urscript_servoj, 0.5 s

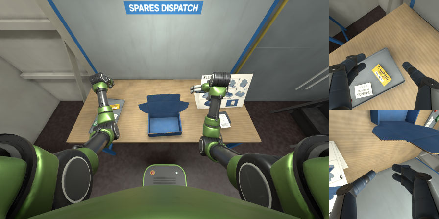R joints 6 19 115 -5 -107 -96, 614 -209 1087, 39 53 -75, -23 85 48, 37, tips 0 -28 145, 12 26 146, -12 26 146. L joints 19 32 75 12 -68 108, 720 488 986, 19 53 -83, 78 -59 -20, 83, tips 0 51 146, 12 -49 147, -12 -49 147. Torso joints 677. Base. Head 0 58. Camera 104 1 1668, 53 0 -85, 0 -100 0
servoj([0.1114, 0.3378, 2.0112, -0.0916, -1.8705, -1.6827]) # right
rq_move(181) # right
set_thumb([0.000, -0.028, 0.145]) # right
set_index([0.012, 0.026, 0.146]) # right
set_middle([-0.012, 0.026, 0.146]) # right
servoj([0.3392, 0.5657, 1.3020, 0.2108, -1.1905, 1.8806]) # left
rq_move(87) # left
set_thumb([0.000, 0.051, 0.146]) # left
set_index([0.012, -0.049, 0.147]) # left
set_middle([-0.012, -0.049, 0.147]) # left
set_torso([0.677])
set_base([0.000, 0.000, 0.0000])
set_head([0.0011, 1.0114])

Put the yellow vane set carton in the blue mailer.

rq_move(180) # right
set_index([0.012, 0.025, 0.146]) # right
servoj([0.3981, 0.5427, 1.1980, 0.2128, -1.0608, 2.4902]) # left
set_index([0.012, -0.050, 0.147]) # left
set_middle([-0.012, -0.050, 0.147]) # left
